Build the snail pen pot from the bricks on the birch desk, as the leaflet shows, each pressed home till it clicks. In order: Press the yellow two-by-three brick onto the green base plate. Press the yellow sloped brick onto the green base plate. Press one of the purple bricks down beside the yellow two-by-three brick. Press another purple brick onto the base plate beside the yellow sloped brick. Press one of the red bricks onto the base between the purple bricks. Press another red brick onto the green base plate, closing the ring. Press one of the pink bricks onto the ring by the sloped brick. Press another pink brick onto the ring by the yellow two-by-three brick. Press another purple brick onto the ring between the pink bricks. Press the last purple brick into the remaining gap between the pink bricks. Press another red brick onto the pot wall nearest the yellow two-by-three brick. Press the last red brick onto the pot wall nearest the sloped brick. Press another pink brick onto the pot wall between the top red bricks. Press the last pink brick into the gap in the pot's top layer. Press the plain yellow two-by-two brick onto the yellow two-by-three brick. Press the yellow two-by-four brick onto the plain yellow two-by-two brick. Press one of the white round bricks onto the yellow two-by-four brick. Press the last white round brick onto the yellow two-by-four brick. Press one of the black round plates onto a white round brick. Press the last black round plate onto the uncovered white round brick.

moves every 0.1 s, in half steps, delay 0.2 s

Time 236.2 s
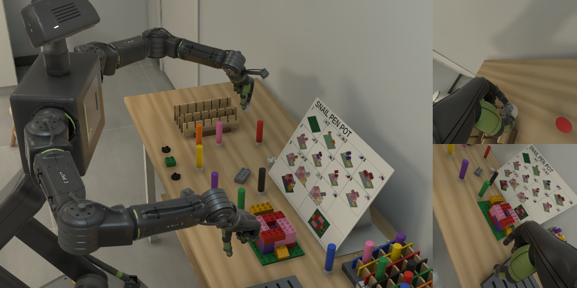C533 R516751529500600500561500579026t515518625i515576625m507543574r490540566l479539559e436693477 L531752711500600498461498408014t515474624i516434625m507456564r491459557l479460552e450700724

L503478378497524503500
L504484376497522503500
L502488376497524501500e549502450
L501490377497524501500e550498444
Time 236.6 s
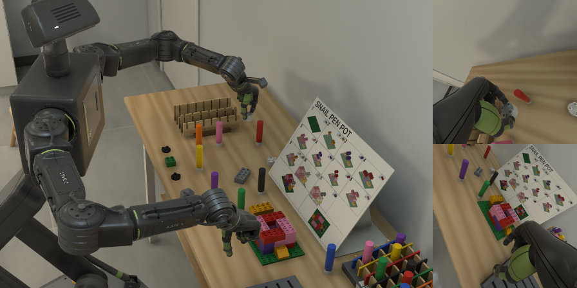C533 R516751529500600500561500579026t515518625i515576625m507543574r490540566l479539559e436693477 L532747684497600496446495416014t515474624i516434625m507455563r490458556l478459551e459700717

L503488378497524503500e552498436
L503486378497524503500
L501488377497524501500
L503488378497522501500
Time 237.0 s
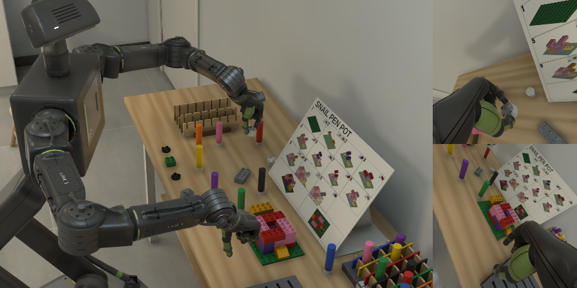C533 R516751529500600500561500579026t515518625i515576625m507543574r490540566l479539559e436694477 L533745656495600495431493428014t515474624i516434625m507455563r490458556l478459551e470700705

L504488376497524501500t504477492m500499500r500499500l500499500e539496415
L502492380497524501500e535488415
L502504380497524501500
L502516380497522503500
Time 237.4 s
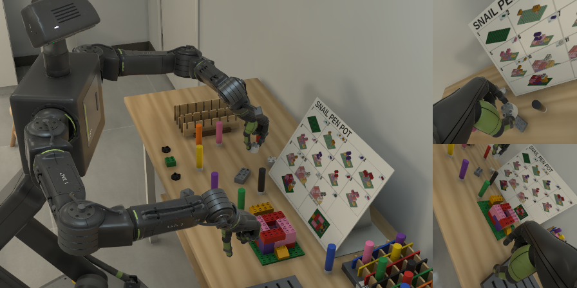C533 R517751529500600500561500579026t515518625i515576625m507543574r490540566l479539559e436693477 L534742629493600495420491441014t516474624i516433625m507455563r490458556l478458551e479700687

L501524382497522501500
L502532384497522501500
L501532397497520501500
L501528412498518499500e497504424
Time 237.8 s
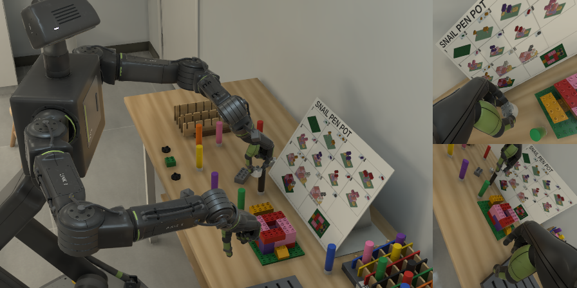C533 R516751529500600500561500579026t515518625i515576625m507543574r490540566l479539559e436694477 L534747602490599495411489456015t517473624i516433625m507455563r490457556l478458551e484701667

L501528436498514499500
L500526462498508499500
L500518485
hold
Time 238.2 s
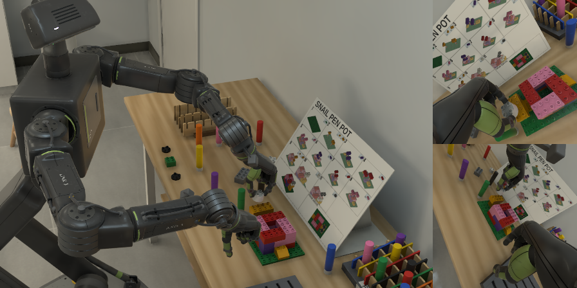C533 R516751529500600500561500579026t515518625i515576625m507543574r490540566l479539559e436694477 L535754584488599496406488467015t517473624i516433625m507455563r490457556l478458551e484703650

hold
hold
L497498503500500500500
hold
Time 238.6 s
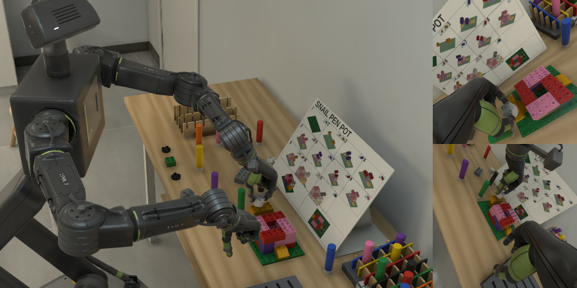C533 R516751529500600500561500579026t515518625i515576625m507543574r490540566l479539559e436694477 L535755583489599496406488468015t517473624i516433625m507455563r490457556l478458551e484704648

L496508505501500498500t501478494i502523492
L497518507502500496500
L497518507
L497510503501500498500
L491504500
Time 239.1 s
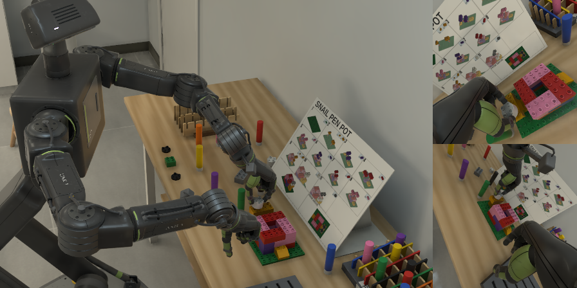C533 R516751529500600500561500579026t515518625i515576625m507543574r490540566l479539559e436694477 L535758584490599497406490468015t517474624i515433625m507455563r490457556l478458551e484705648

L486502498502500496500
L487502499506500487500
L490502498507500479500
L496502500505500485500
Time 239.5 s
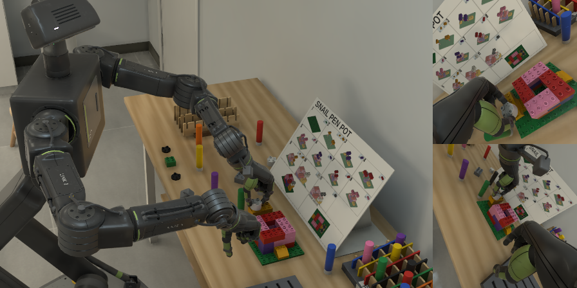C533 R516751529500600500561500579026t515518625i515576625m507543574r490540566l479539559e436694477 L533759583493600498406493468015t516474624i515433625m507455563r490457556l478458551e483706649

L499504502
L503510503
L505518504
L505520504
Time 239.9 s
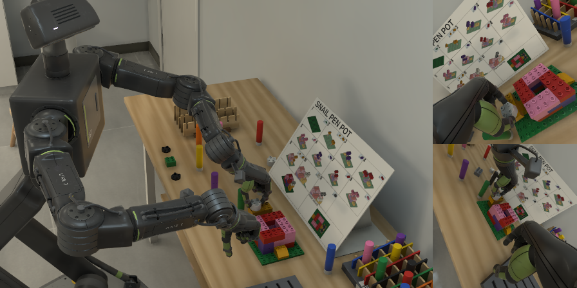C533 R516751529500600500561500579026t515518625i515576625m507543574r490540566l479539559e436694477 L533760583502600501405502468015t516474624i515434625m507455563r490457556l478458551e483707648

L503518503
L503518503
L501516503
L500508504
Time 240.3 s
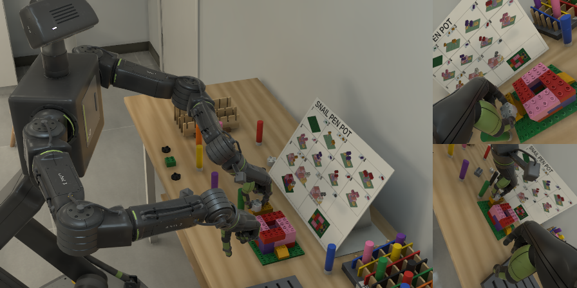C533 R516751529500600500561500579026t515518625i515576625m507543574r490540566l479539559e436694477 L534761583502600501405502468015t516475624i515435625m507455563r490457556l478458551e483708648

L498500504
hold
hold
hold
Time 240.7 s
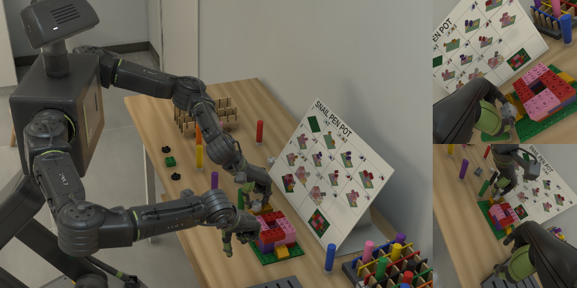C533 R517751529500600500561500579026t515518625i515576625m507543574r490540566l479539559e436694477 L534761583502600501405502468015t516475624i515435625m507455563r490457556l478458551e483708648

hold
L497500503t501482495i503516495
L497498503t500494499i501506499
L497494501t500501500i500499500
L497488501t500503500i500497500
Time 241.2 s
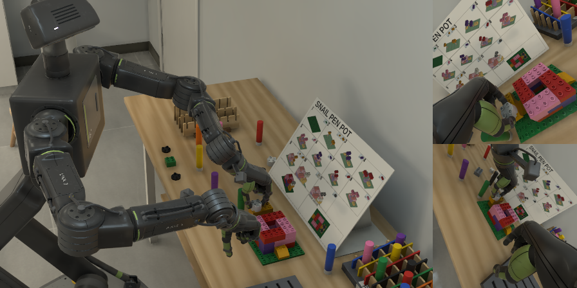C533 R516751529500600500561500579026t515518625i515576625m507543574r490540566l479539559e436694477 L534761583502600501405502468015t516475624i515434625m507455563r490457556l478458551e483708648

L498468504t500505500i500496500
L499446511t499513500i500486500m500501505r500501502l501502503e507468508
L506436536500504500500t499511500m500502507r500502506l500501503e510460535
L514436566499506502500t499506500i500492500m500502507r500500505l500501504
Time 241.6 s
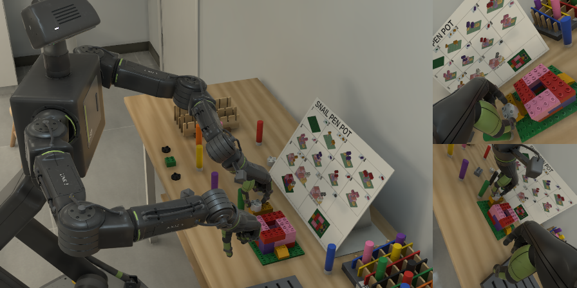C533 R517751529500600500561500579026t515518625i515576625m507543574r490540566l479539559e436694477 L533758583502600501405502468020t516478625i515431625m507455563r490457556l478458551e483706649

L518450590499506502500i500498500m499500506r500501503
L519466601499508502500r500500502l501502504
L519474601500508500500m500500503r500500502
L520478604500508500500r500500502l501501503e486486588
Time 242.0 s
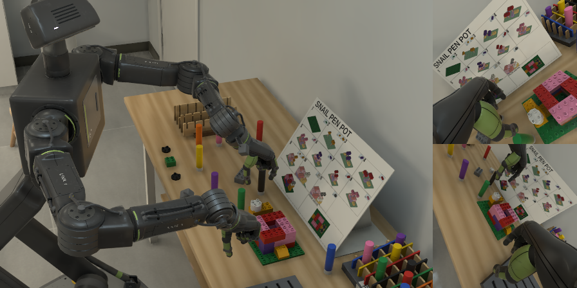C533 R516751529500600500561500579026t515518625i515576625m507543574r490540566l479539559e436693477 L536745596501600501404502471035t515488625i515419625m507457571r490459562l478459555e485699662

L521482602499508502500m500500501r500500502e480486587
L521482602499508502500r500500502e477488580
L520482604500508500500r500500502l500500501
L519482603500508500500r500501501
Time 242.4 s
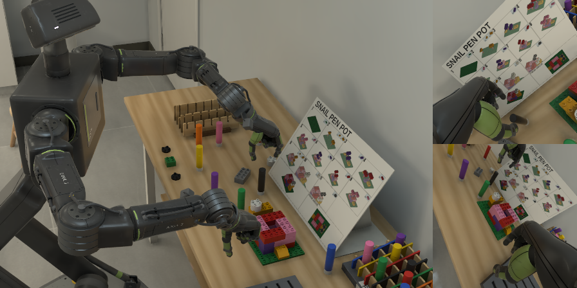C533 R516751529500600500561500579026t515518625i515576625m507543574r490540566l479539559e436694477 L541741618501600501403501477035t515488625i515419625m506457574r490459564l479461559e482697682

L520484604500508500500
L520490604499508502500
L519510597499508502500e464498554
L517536583500506500500
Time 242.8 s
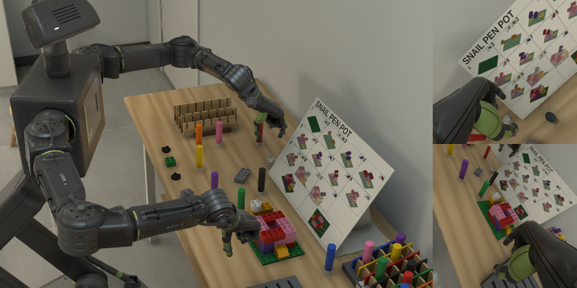C533 R516751529500600500561500579026t515518625i515576625m507543574r490540566l479539559e436694477 L546737640500600501401501483035t515488625i515419625m506456574r490460566l478461560e475695698

L511566562500504500500
L505588542
L505588528499502497500
L502578521
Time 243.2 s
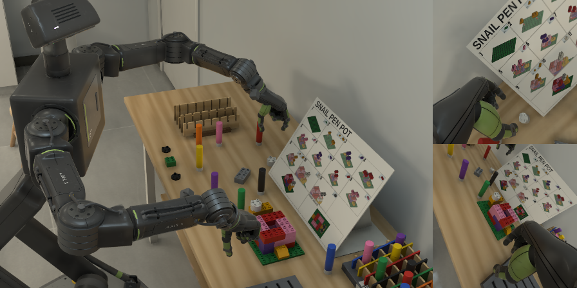C533 R516751529500600500561500579026t515518625i515576625m507543574r490540566l479539559e436694477 L550745658499600501401499488035t515488625i515419625m506456574r490460566l478461560e468698708

L499560511
L498542504500500500500
L497522501
hold
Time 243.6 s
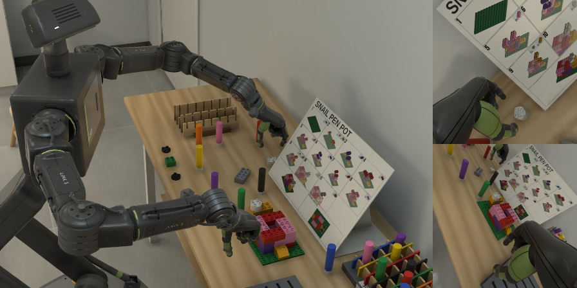C533 R516751529500600500561500579026t515518625i515576625m507543574r490540566l479539559e436694477 L551763663500600500401500489035t515488625i515419625m506456574r490460566l478461560e466706709

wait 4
L499498502
hold
hold
L497498501
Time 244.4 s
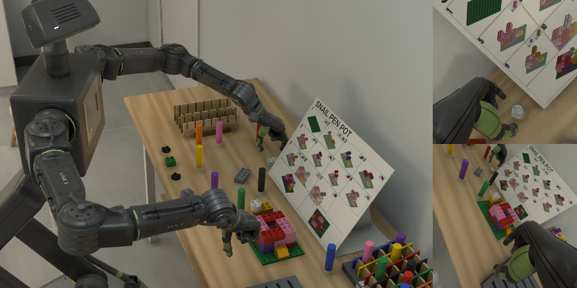C533 R516751529500600500561500579026t515518625i515576625m507543574r490540566l479539559e436694477 L551766663500600500401500489035t515488625i515419625m506456574r490460566l478461560e466707708

hold
L497502501t500495500i500505500
L501524498500502500500e503502495
L503546495i500505500
L502548496t500496500i500505500
L498538499t500496500i500505500
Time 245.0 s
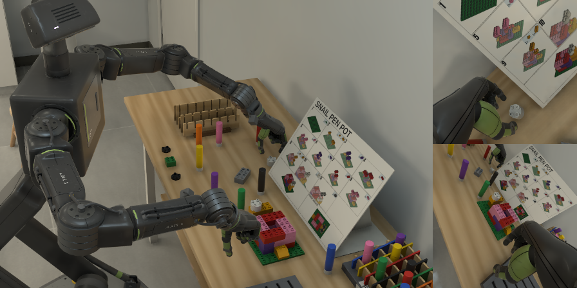C533 R516751529500600500561500579026t515518625i515576625m507543574r490540566l479539559e436694477 L551770663499600500400500490029t515484625i515423625m506456574r490460566l478461560e466707708

L498518499t500496500i500505500
L499502502t500495500i500505500
Lt500495500i500505500
Lt500495500i500505500
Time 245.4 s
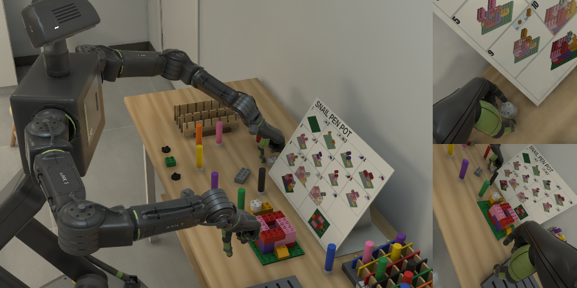C533 R516751529500600500561500579026t515518625i515576625m507543574r490540566l479539559e436694477 L552777662499600500400499490022t515479625i515428625m506456574r490460566l478461560e466711706

Lt500494500i500505500
Lt500496499i500504499
Lt501487496i502512496m500500498r500499498l500500498
Lt501478493i503521493m500500497r500500497l501500497
Lt502476492i504523492m500500497r500500497
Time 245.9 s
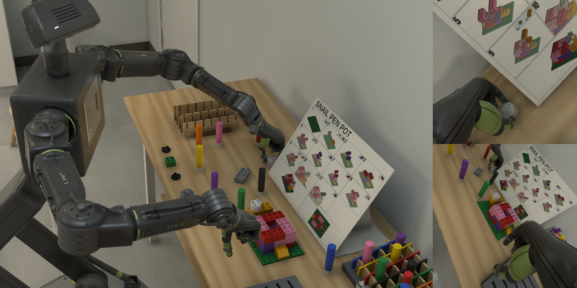C533 R516751529500600500561500579026t515518625i515576625m507543574r490540566l479539559e436694477 L552776662500600500400500490016t515475625i515432626m506456574r490460566l478461560e466711706

Lm500500497r500500497l501499497
L497492501i503523492m500500497r500500497
L497468501m500500497r500500497l501500498
L498438499m500500497r500500497l500500498
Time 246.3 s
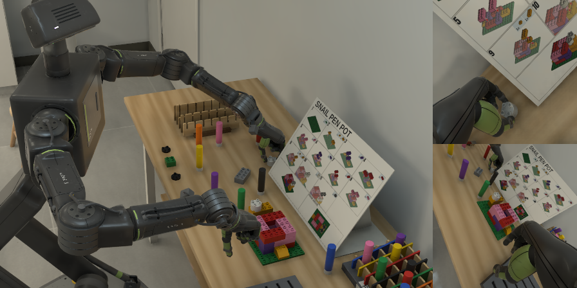C533 R516751529500600500561500579026t515518625i515576625m507543574r490540566l479539559e436694477 L552777662500600500400500490014t515473624i517433625m506456571r490460562l479461556e466711706

L497406492501504498500
L496384485498506499500m500500497r500499497l500500498
L496376480498506499500e506446507
L493380472500508500500m500500497l500499498
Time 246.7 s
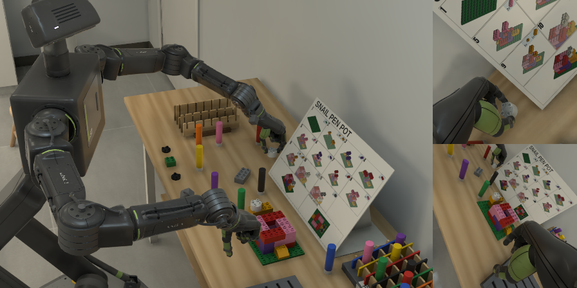C533 R517751529500600500561500579026t515518625i515576625m507543574r490540566l479539559e436694477 L551764662500600500400500491014t515473624i516433625m506456567r490460559l479460554e466706708

L489402447498518499500
L486428416497526497500m500499498r500499499
L482460395498532495500
L482484382497536497500e532494455
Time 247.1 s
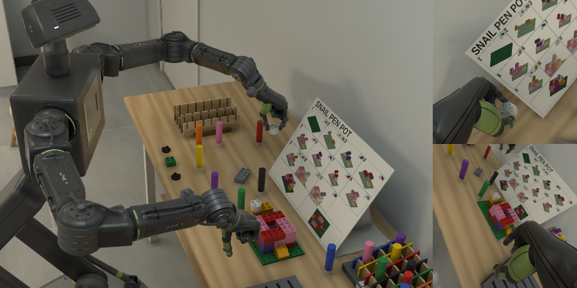C533 R516751529500600500561500579026t515518625i515576625m507543574r490540566l479539559e436694477 L550739654501600499400501499014t515473624i515433625m506456564r490459557l478459552e468696708

L482496377495538496500t503477493r499498499l500499499
L482498377495538496500
L480510381495538496500
L481518383494538495500
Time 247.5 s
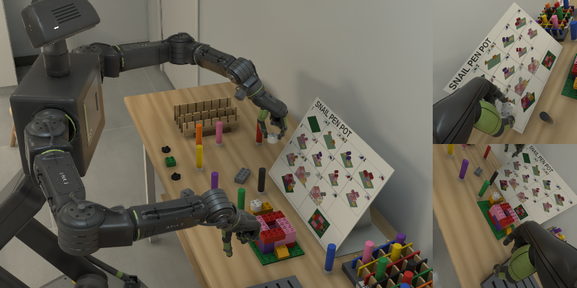C533 R517751529500600500561500579026t515518625i515576625m507543574r490540566l479539559e436694477 L547734629504600497403505525014t515473624i515433625m506455563r490458556l478459551e474695699

L480526385493536497500e526516435
L481534388495534497500
L486544410495528497500
L490556440496520498500
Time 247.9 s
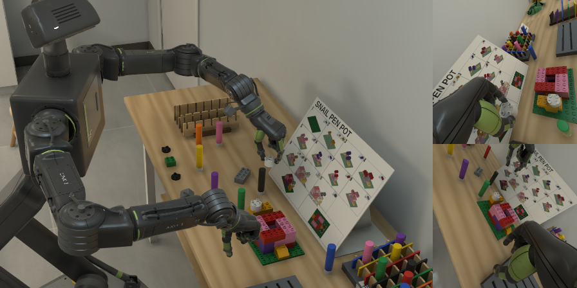C533 R516751529500600500561500579026t515518625i515576625m507543574r490540566l479539559e436694477 L543738602505600492415508551014t516473624i515433625m506455563r490457556l478458550e480699686

L493554472496510498500
L496546494
L498526504
hold
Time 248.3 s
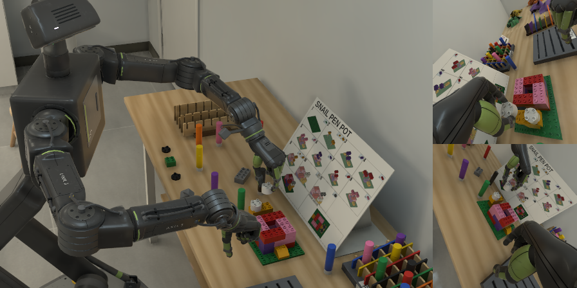C533 R517751529500600500561500579026t515518625i515576625m507543574r490540566l479539559e436694477 L541750587504599489424510564014t516473624i515433625m506455563r490457556l478458550e482705676

hold
hold
L498518504502500501500
L497536505
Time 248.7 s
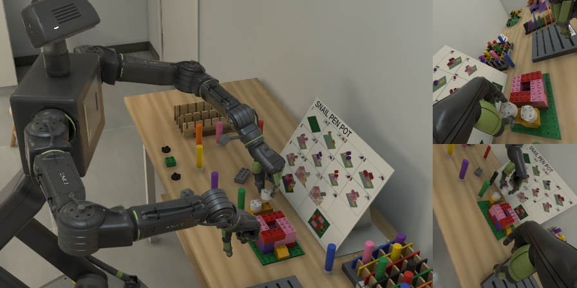C533 R516751529500600500561500579026t515518625i515576625m507543574r490540566l479539559e436693477 L541753587504599488424511564014t516473624i515433625m506455563r490457556l478458550e482707676

L497532503
L497516501
L498506495502502501500
L500502491506500501500
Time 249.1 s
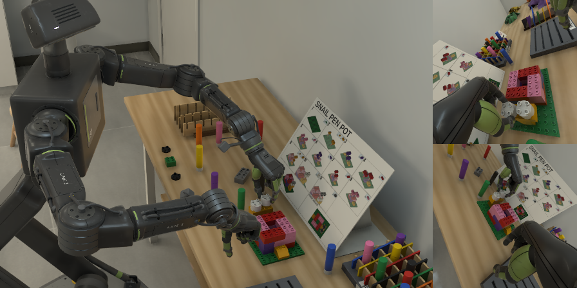C533 R517751529500600500561500579026t515518625i515576625m507543574r490540566l479539559e436694477 L541759587504599489424510564014t516473624i515433625m506455563r490457556l478458550e481710675

L502500492514500504500
L499500493519500507500
L498500499515500507500
L497500503505500503500
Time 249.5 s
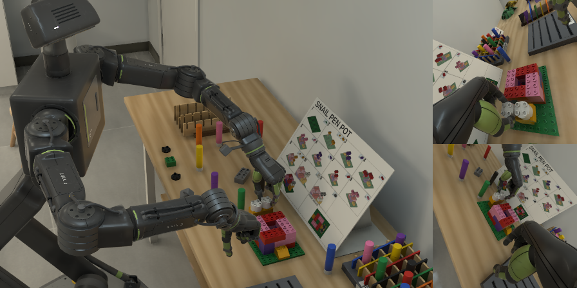C533 R516751529500600500561500579026t515518625i515576625m507543574r490540566l479539559e436694477 L541760586501600496424504565014t516474624i515433625m506455563r490457556l478458550e482709671

L496508505
L495516502e500502496
L495518502
L495520502
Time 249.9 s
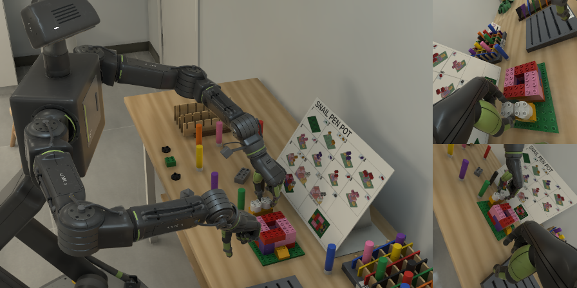C533 R516751529500600500561500579026t515518625i515576625m507543574r490540566l479539559e436694477 L541760586500600500424500565014t516473624i515433625m506455563r490457556l478458550e483708668

hold
hold
L496510505
L497502505
L497502505
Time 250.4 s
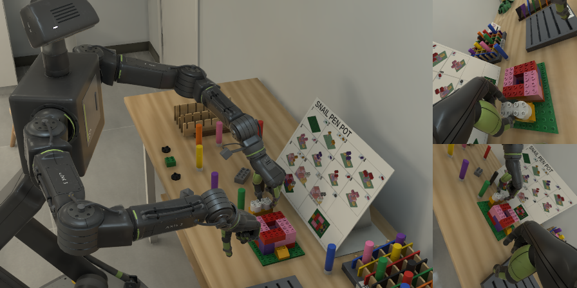C533 R516751529500600500561500579026t515518625i515576625m507543574r490540566l479539559e436693477 L541761585501600500424500565014t516473624i515433625m506455563r490457556l478458550e483707668

Lt501477493
L496502505
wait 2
Rt500497501i500504501
Rt500488501i500514501
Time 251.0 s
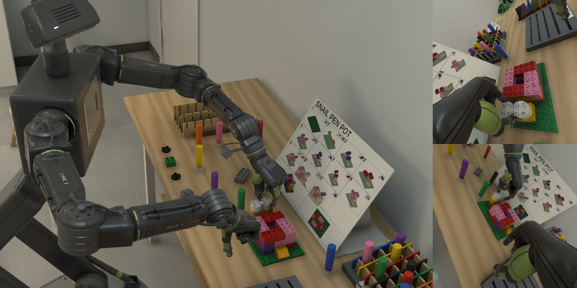C533 R516751529500600500561500579026t515518625i515576625m507543574r490540566l479539559e436693477 L540761586500600501424500565014t516473624i515433625m506455563r490457556l478458550e483707668

Rt500478500i500523499
Rt500475498i500524497
Rt500481497
Rt500491498
Ri501502500
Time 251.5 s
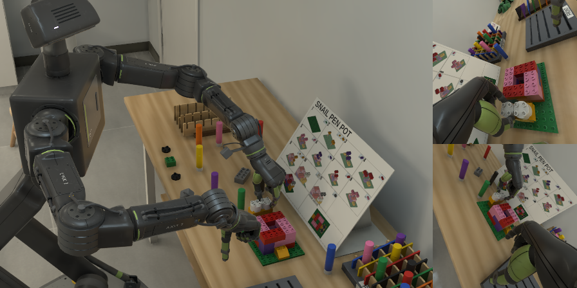C533 R516751529500600500561500579058t515497625i515598625m507543574r490540566l479539559e436693477 L540761586500600501424500565014t516473624i515433625m506455563r490457556l478458550e483707668

hold
hold
R497484501t500505501i499490502 L499500502t500483495i502518495
R497470501t500511501i499489501 L499498502t500494499i501506499
